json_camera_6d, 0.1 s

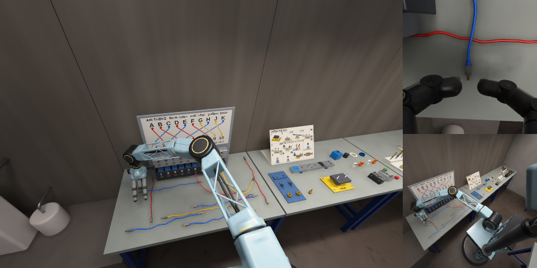R -399 339 1081, -1 81 59, 20 58 -79, 19, tips 0 -22 158, 30 124 157, 0 20 160, -30 125 157. Base. Head -9 36. Camera 1005, 0 -81 -58
{"arm": {"position": [-0.399, 0.339, 1.081], "rotation": [0.980, -0.109, 0.164, 0.196, 0.579, -0.791], "gripper": 0.019, "thumb": [0.000, -0.022, 0.158], "index": [0.030, 0.124, 0.157], "middle": [0.000, 0.020, 0.160], "ring": [-0.030, 0.125, 0.157]}, "base": [0.000, 0.000, 0.000], "head": [-0.151, 0.621]}

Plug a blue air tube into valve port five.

{"arm": {"position": [-0.391, 0.370, 1.108], "rotation": [0.983, -0.102, 0.154, 0.184, 0.581, -0.793], "gripper": 0.019, "thumb": [0.000, -0.022, 0.158], "index": [0.030, 0.124, 0.156], "middle": [0.000, 0.020, 0.160], "ring": [-0.030, 0.125, 0.157]}, "base": [0.000, 0.000, 0.000], "head": [-0.154, 0.622]}
